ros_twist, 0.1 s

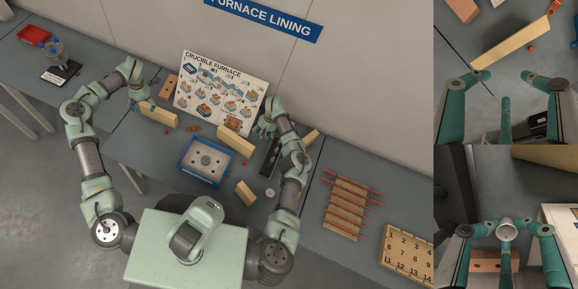R 653 -206 813, 0 0 -100, 70 71 0, 31, tips 0 -21 147, 21 12 146, -21 12 147. L 603 357 941, 0 0 -100, -25 -97 0, 60, tips 0 38 146, 33 -19 146, -33 -19 146. Base. Camera -28 -37 1953, 45 3 -89, 19 -98 6

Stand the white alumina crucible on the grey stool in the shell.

right_twist: {linear: {x: -0.001, y: 0.000, z: 0.097}, angular: {x: 0.00, y: 0.00, z: 0.00}}
right_gripper: {position: 0.016}
right_thumb: {thumb_x: 0.000, thumb_y: 0.000, thumb_z: 0.000}
right_index: {index_x: 0.000, index_y: 0.000, index_z: 0.000}
right_middle: {middle_x: 0.000, middle_y: 0.000, middle_z: 0.000}
left_twist: {linear: {x: 0.000, y: 0.000, z: 0.000}, angular: {x: 0.00, y: 0.00, z: 0.00}}
left_gripper: {position: 0.060}
left_thumb: {thumb_x: 0.000, thumb_y: 0.000, thumb_z: 0.000}
left_index: {index_x: 0.000, index_y: 0.000, index_z: 0.000}
left_middle: {middle_x: 0.000, middle_y: 0.000, middle_z: 0.000}
cmd_vel: {linear: {x: 0.000, y: 0.000}, angular: {z: 0.00}}
